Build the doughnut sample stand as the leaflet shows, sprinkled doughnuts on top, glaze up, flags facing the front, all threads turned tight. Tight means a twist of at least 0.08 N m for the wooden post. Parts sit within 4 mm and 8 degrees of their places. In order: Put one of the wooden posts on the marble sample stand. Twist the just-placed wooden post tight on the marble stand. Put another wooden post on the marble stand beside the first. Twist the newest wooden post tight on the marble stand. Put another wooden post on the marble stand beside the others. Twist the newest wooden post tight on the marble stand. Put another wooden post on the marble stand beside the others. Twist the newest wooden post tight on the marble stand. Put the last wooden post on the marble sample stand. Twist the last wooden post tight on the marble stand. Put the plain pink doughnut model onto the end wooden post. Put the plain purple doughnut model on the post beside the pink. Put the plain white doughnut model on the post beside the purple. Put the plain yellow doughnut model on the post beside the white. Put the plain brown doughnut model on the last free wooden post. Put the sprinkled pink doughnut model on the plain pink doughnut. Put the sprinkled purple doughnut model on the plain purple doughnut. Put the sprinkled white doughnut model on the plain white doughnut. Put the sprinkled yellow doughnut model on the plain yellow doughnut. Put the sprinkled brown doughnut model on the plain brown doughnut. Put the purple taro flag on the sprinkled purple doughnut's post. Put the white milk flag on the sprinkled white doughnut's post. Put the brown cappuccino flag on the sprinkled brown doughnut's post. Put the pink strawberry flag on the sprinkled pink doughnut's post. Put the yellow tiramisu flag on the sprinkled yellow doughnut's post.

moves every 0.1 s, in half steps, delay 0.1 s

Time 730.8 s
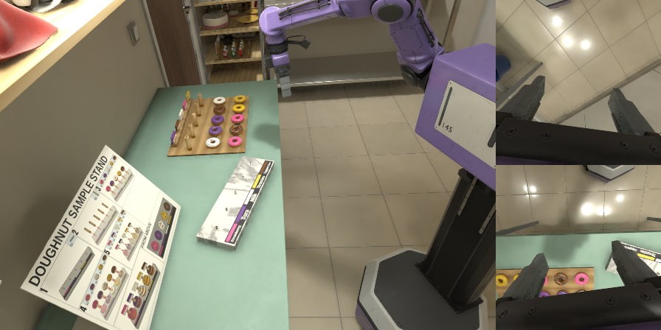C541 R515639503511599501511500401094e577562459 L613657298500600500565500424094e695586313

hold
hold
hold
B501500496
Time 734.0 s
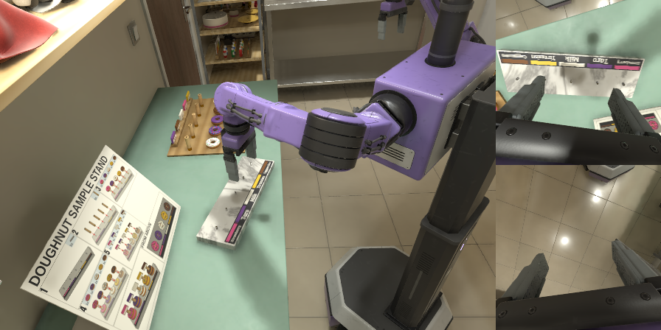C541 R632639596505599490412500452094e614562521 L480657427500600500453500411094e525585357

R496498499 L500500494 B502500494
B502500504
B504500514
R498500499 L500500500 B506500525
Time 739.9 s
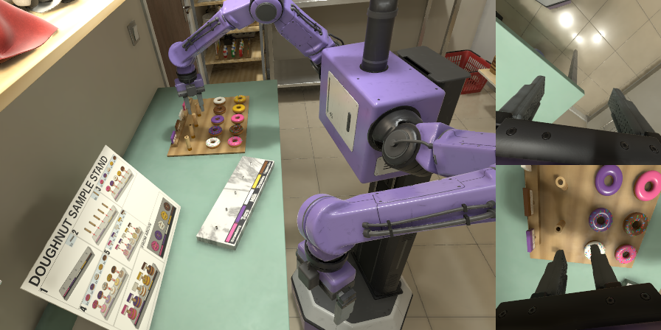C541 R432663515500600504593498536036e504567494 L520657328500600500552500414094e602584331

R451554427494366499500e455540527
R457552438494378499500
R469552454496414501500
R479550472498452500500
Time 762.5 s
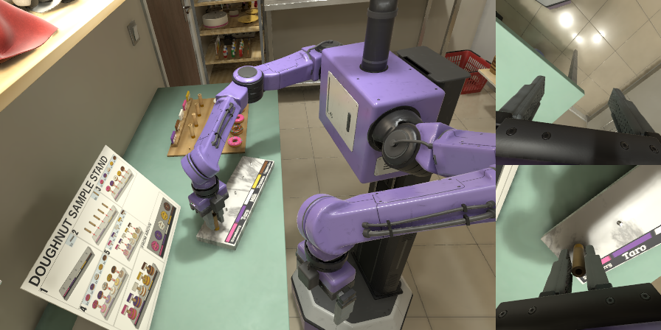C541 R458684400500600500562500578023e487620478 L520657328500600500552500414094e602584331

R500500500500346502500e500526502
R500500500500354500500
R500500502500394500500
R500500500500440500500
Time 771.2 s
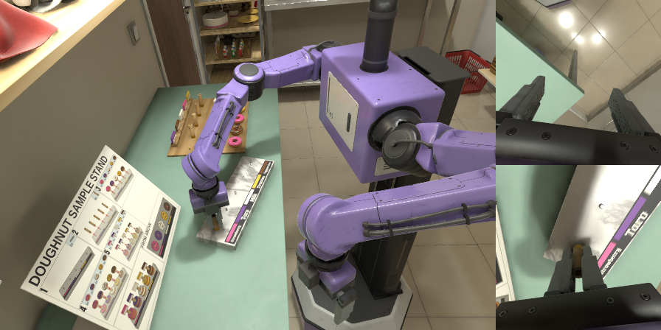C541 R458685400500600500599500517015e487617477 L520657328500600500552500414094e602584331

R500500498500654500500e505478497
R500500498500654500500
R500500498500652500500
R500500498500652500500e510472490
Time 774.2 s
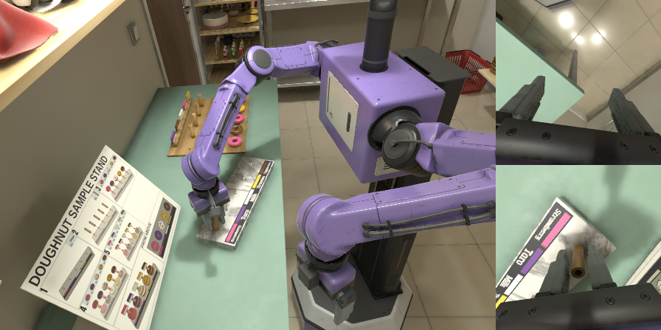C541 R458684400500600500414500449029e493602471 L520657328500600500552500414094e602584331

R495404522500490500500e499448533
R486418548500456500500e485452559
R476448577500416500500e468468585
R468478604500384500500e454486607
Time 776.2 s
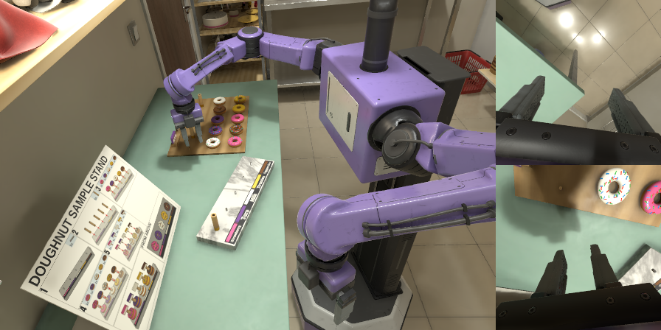C541 R433671483500600499590500543036e489613544 L520657328500600500552500414094e602584331

R462506630502362502500
R462506630502362500500e529530545
R461506626500364500500e527528537
R464508615500372500500e525526529
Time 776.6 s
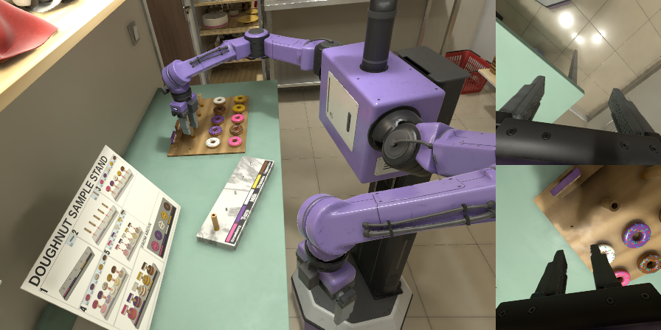C541 R428672504500600500536500593036e494618553 L520657328500600500552500414094e602584331

R469512599500386500500e519522522 Le500504500
R479524572500420502500
R488532546500454502500
R493528522
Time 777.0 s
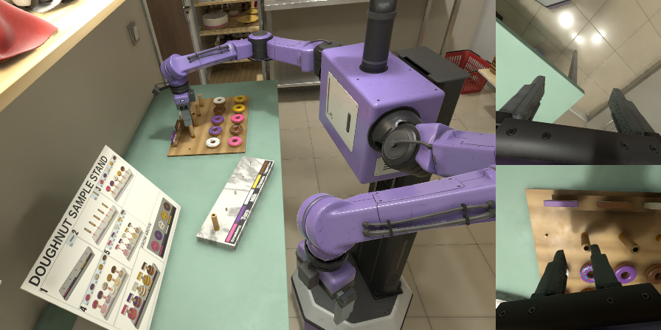C541 R423675519500600500479501598036e497622557 L520657328500600500552500414094e602584331

hold
R498506502
hold
hold
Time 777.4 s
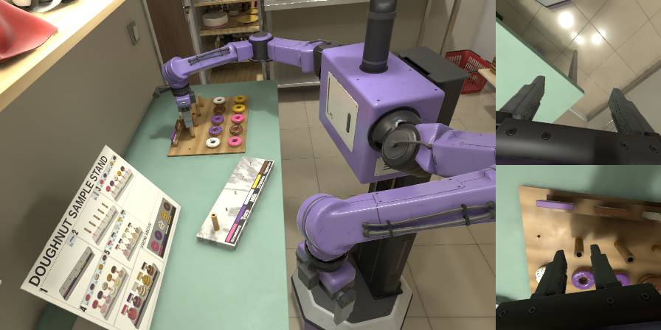C541 R423678521500600500474500597036e498623558 L520657328500600500552500414094e602584331

hold
R502512502
R504526501
R505542503
R504550501
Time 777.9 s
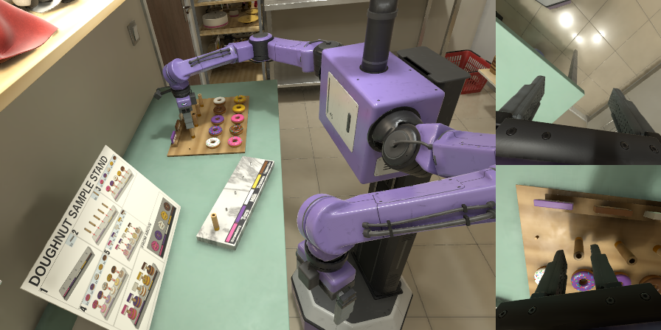C541 R423680521500600500475500597036e498623558 L520657328500600500552500414094e602584331

R502548502
R500540500500500500500
R500526500
R500514500
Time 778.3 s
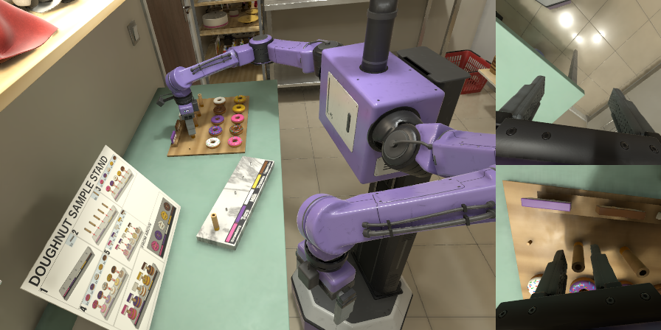C541 R423687521500600500475500597036e499626558 L520657328500600500552500414094e602584331

hold
R500502500500500500473
hold
R500500500
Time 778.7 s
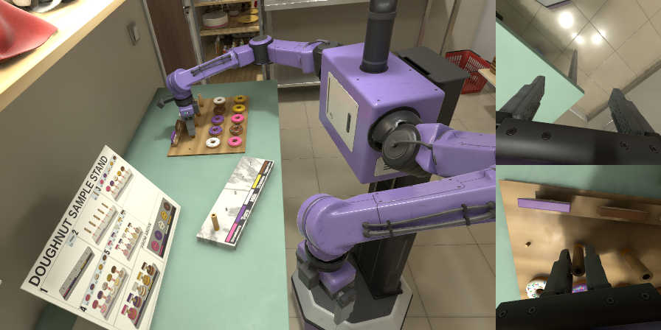C541 R423688521500600500475500597015e498626558 L520657328500600500552500414094e602584331

hold
hold
R500500500500500500494
R500500500500500500504
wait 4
R500476500
R501452496
R511428475500490500500e498484498
R523422448500478500500
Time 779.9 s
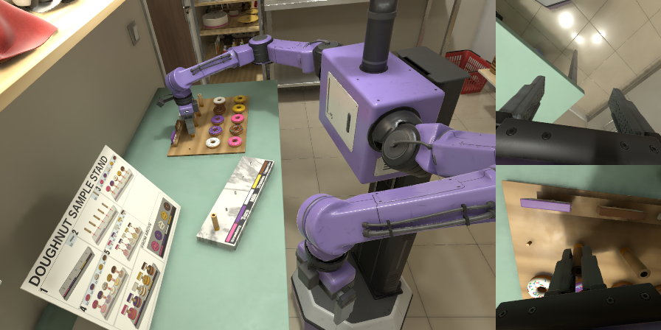C541 R423686521500600500475500597015e499625558 L520657328500600500552500414094e602584331

R537440412500464500500
R546466387500454500500
R553488371500448498500
R556496364500446498500e468504460
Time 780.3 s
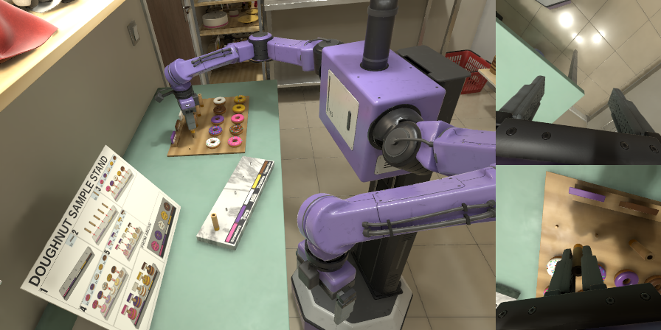C541 R428676510499600500460500592015e497623557 L520657328500600500552500414094e602583330

R557500362500446498500e467510454
R557500362500444500500
R557500362500444500500
R557500364500444500500
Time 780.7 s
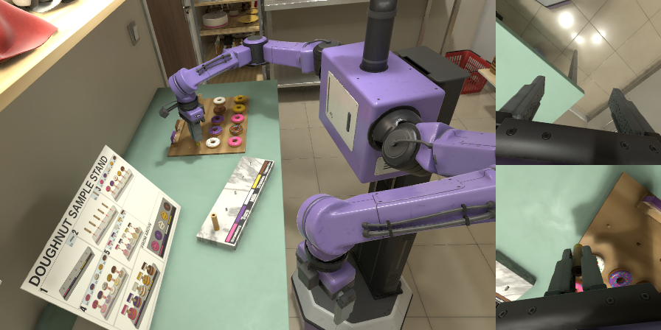C541 R436675488500600500435500576015e492623550 L520657328500600500552500414094e602584331

R557500364500446500500e463510426
R556500364498446500500
R557500362498446498500
R555498362498444498500
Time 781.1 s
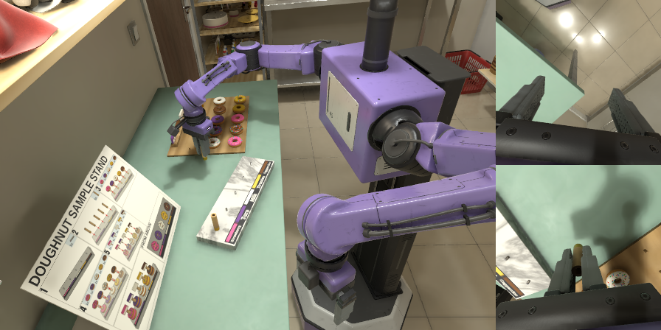C541 R445675467500600501415500553015e486624539 L520657328500600500552500414094e602584331

R557498362500444500500e473506397
R557500364500444500500e477510390
R557500364500444500500e485514387 Le500500500
R556500364498446500500e492516385
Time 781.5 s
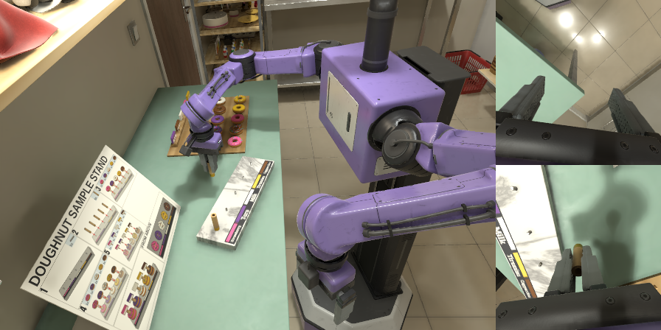C541 R453675445500600501403500525015e481625523 L520657328500600500552500414094e602584331

R553500371498446500500
R550508384498450500500
R536520414498464500500
R523530446
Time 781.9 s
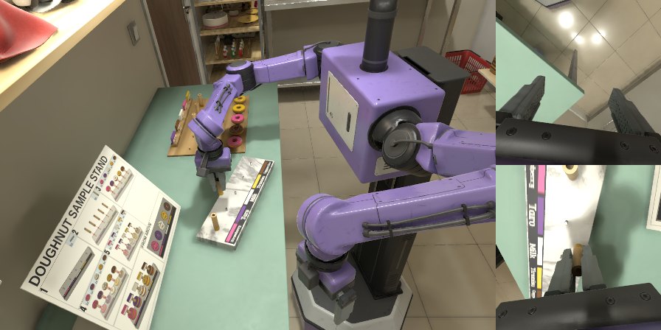C541 R461676424501600501400501495015e480627505 L520657328500600500552500414094e602584331

R511528475498492500500
R502518491
hold
hold
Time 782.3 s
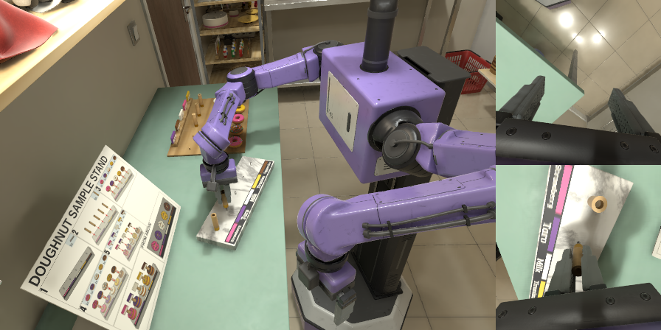C541 R464680417500600500401500486015e481629499 L520657328500600500552500414094e602584331

hold
R500506500500496500500
R500512502500492500500
R500518502500490500500
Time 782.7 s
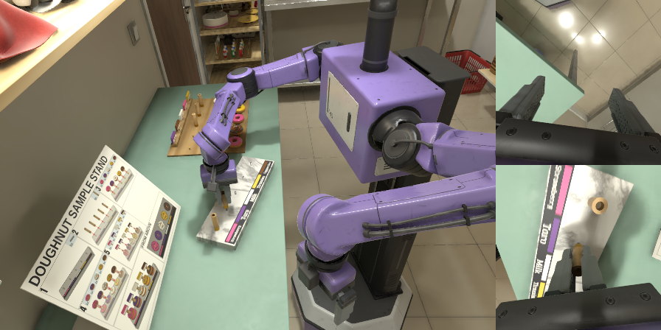C541 R464680417500600500401500486015e481629499 L520657328500600500552500414094e602584331

R500518502e502516502
R500518500e503520497
R500516500e502514502
Re502510500
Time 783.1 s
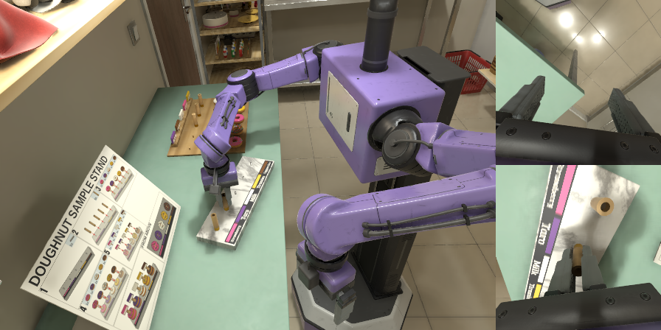C541 R464683417500600500402500481015e481632499 L520657328500600500552500414094e602584331

hold
hold
hold
R500504500500546500500
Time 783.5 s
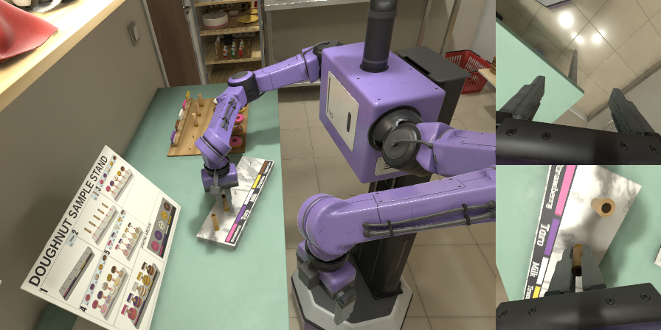C541 R464684417500600500402500481015e481633499 L520657328500600500552500414094e602584331

R500504500500592500500e496480501
R500504500500632500500
R500504500500646500500e496470499
R500504500500650500500
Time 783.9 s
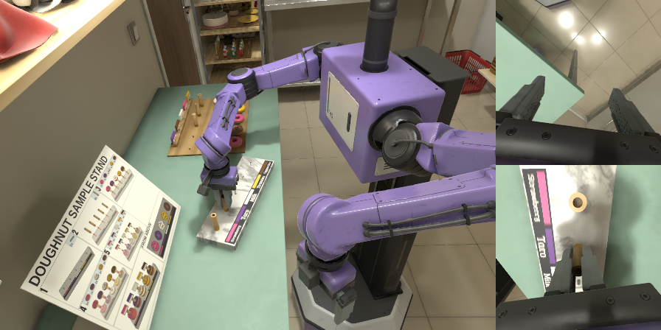C541 R464684417500600500404500527015e481630499 L520657328500600500552500414094e602584331

R500504500500652500500e497466497
R500504500500652500500
R500504500502652500500e499462496
R500504500500652500500
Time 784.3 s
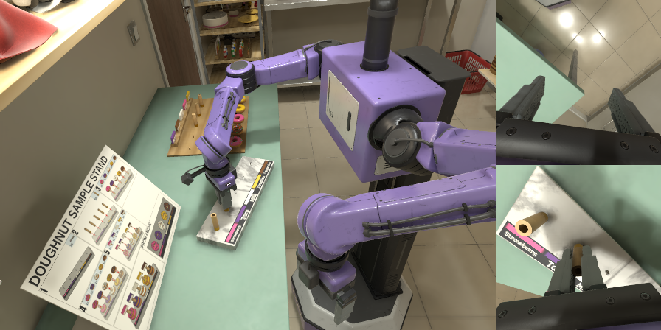C541 R464684417500600500454500589015e480624499 L520657328500600500552500414094e602583331

R500504500500652500500e501460494
R500504500500652500500
R500504500500652498500e503462493
R500504500500652498500
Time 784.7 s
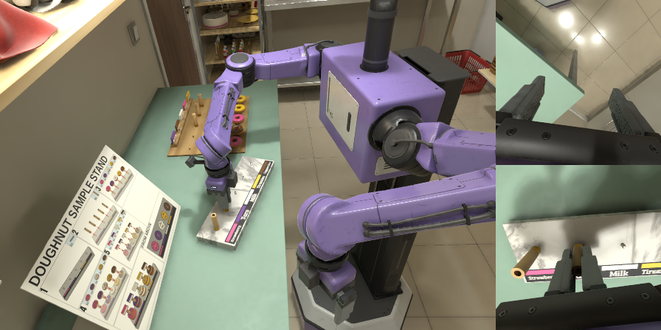C541 R464684417500600500534500594015e480617498 L520657328500600500552500414094e602584331

R500504500500652500500e506460488
R500504500500652500500
R500504500502652500500e510458488
R500504500500652500500
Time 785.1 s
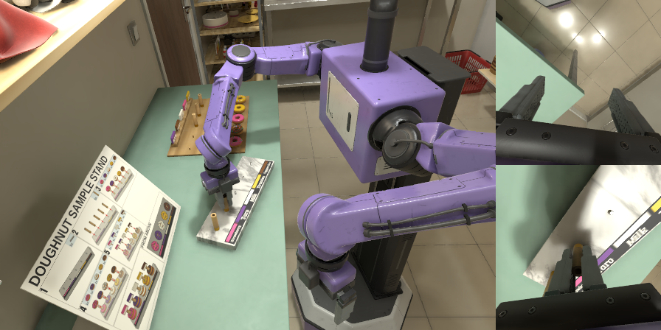C541 R464684417500600500592500539015e481610497 L520657328500600500552500414094e602584331

R500504502500652500500e511458485
R500504502500650500500
R500504502502650500500e516458480
R500504502502650498500
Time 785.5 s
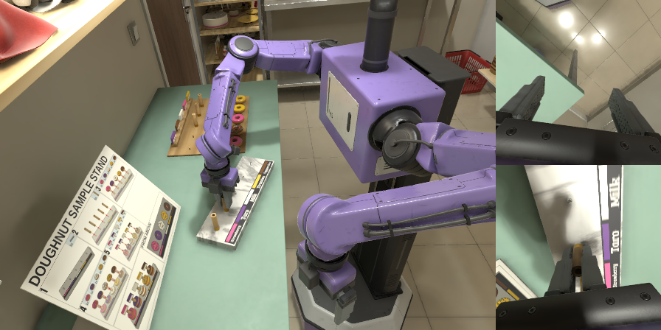C541 R464684417500600500591500459015e483603495 L520657328500600500552500414094e602584331

R500504502502652500500e519460475
R500502500500652500500
R500502500500652500500
R500502500500650500500e528456469
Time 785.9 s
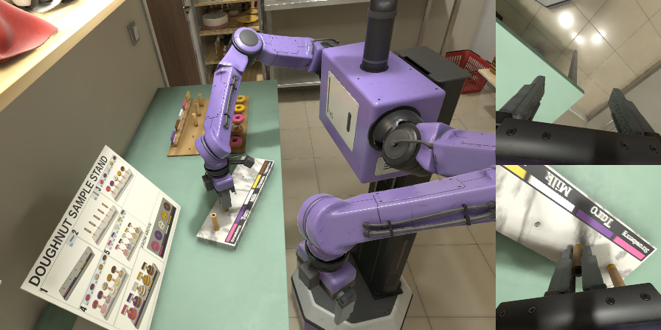C541 R464684417500600500532500405015e486596491 L520657328500600500552500414094e602584331

R500502500500650500500
R500502500500650500500e531462466
R500502502500644500500
R500502500500606500500
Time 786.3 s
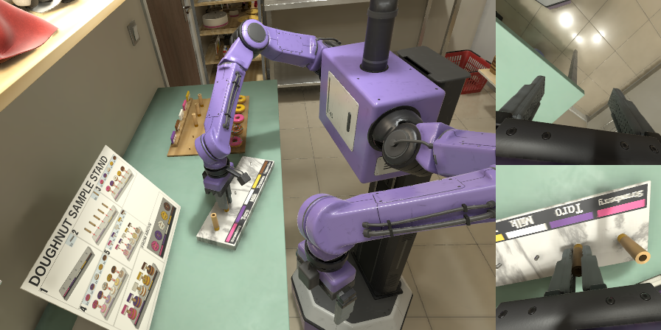C541 R464684417500600500452500412015e490589486 L520657328500600500552500414094e602584331

hold
hold
hold
hold
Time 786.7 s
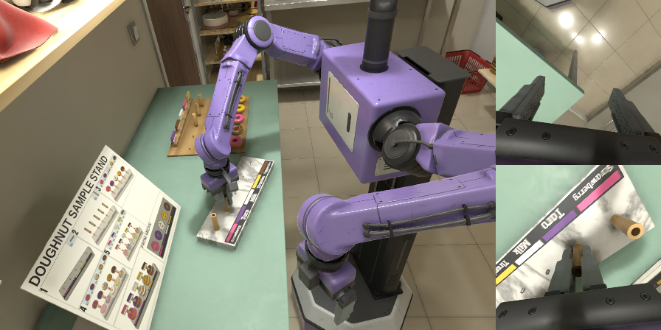C541 R464684417500600499424500435015e494586483 L520657328500600500552500414094e602584331

hold
R500502502502500500510
R500502502502500500508
hold
hold
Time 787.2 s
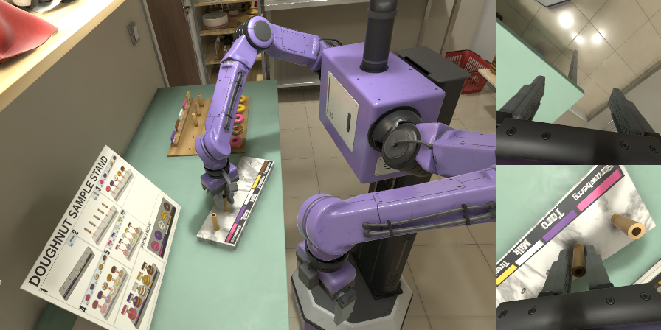C541 R464684417501600500424501435024e494586482 L520657328500600500552500414094e602584331

R500500500500474500500e490508510
R500500500498430500500
R500500500498386500500e470530531
R500500500500360500500
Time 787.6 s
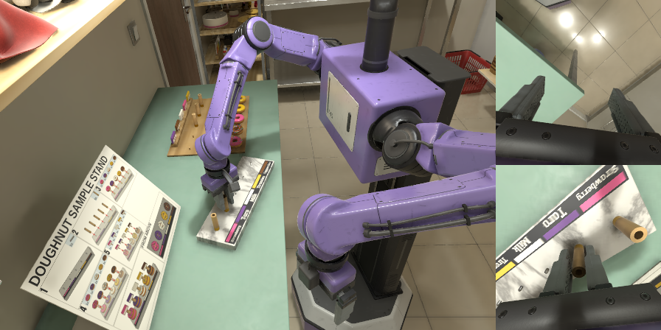C541 R464684417501600500431501427023e493587483 L520657328500600500552500414094e602584331

R500500500500350500500e467544534
R500498500500348500500
R500500500500346500500e471548533
R500500500500346500500
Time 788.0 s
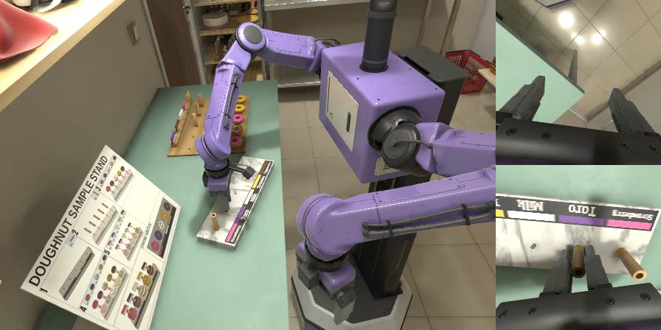C541 R464684417500600500503500400023e488593489 L520657328500600500552500414094e602584331

R498500500500348500500e478548528
R498500500500348500500
R498500500500348500500e481550525
R500500500500346500500
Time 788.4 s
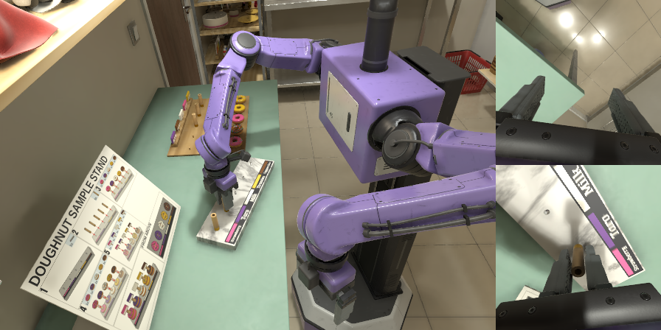C541 R464684417500600500576500435023e484600493 L520657328500600500552500414094e602584331

R500500500500346500500e486550518
R500500500500348500500
R500500502500348500500e490548519
R500500500500348500500
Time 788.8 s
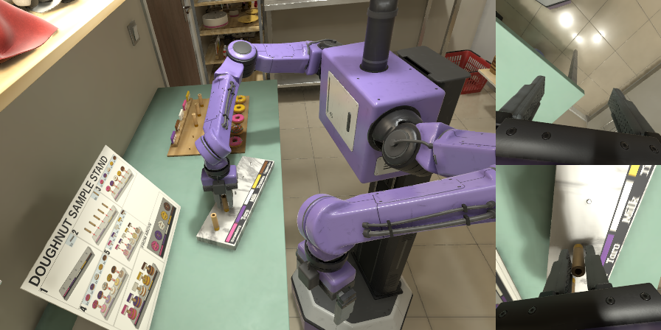C541 R464684417500600500599500513023e482608496 L520657328500600500552500414094e602584331

R500500502500346500500e493546514
R500500500500346500500
R500500500500346500500e496548509
R500500500500348500500
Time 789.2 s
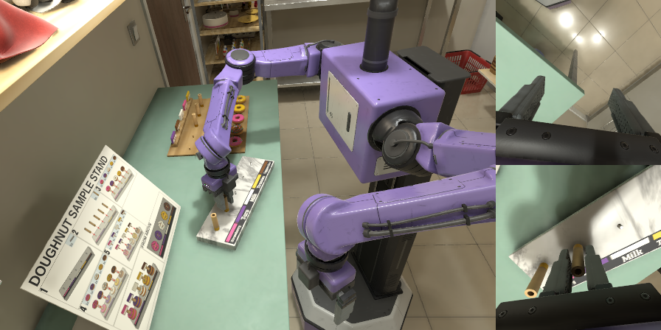C541 R464684417500600500556500583023e481615498 L520657328500600500552500414094e602584331

R500500500500348500500e499546504
R500500500500348500500
R500500500500372500500e501538506
R500500500498416500500
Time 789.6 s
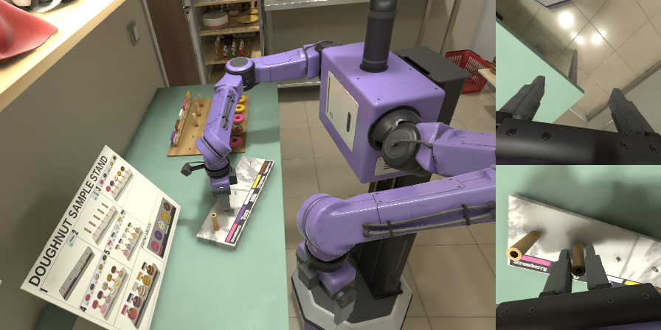C541 R464684417500600501477499597023e480622498 L520657328500600500552500414094e602584331

hold
hold
R500500500500498500487
hold
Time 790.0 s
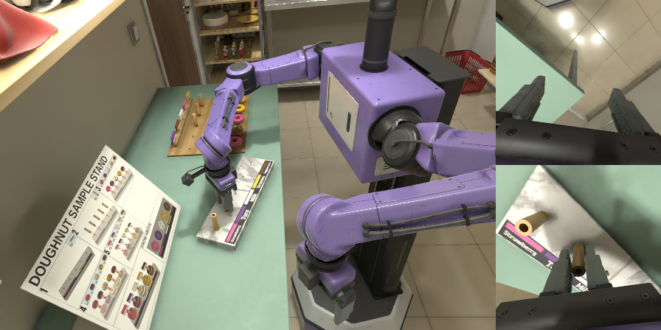C541 R464684417500600500443500582023e480625499 L520657328500600500552500414094e602584331

hold
hold
R500500500500524500500
R500500500500570500494
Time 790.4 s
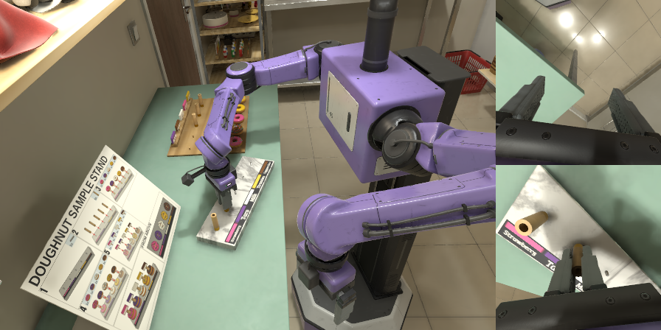C541 R464684417500600500443500583015e480625499 L520657328500600500552500414094e602584331

R500500500500612500500e498466498
R500500500500640500500e499466496
R500500500500650500500
R500500500500652500500e502458491
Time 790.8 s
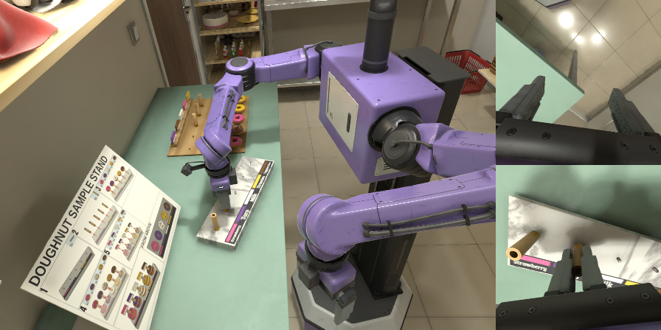C541 R464684417500600500497500600015e480621499 L520657328500600500552500414094e602584331

R500500500500654500500
R500500500500652500500e505458493
R500500500500654500500
R500500502500652500500e506460490
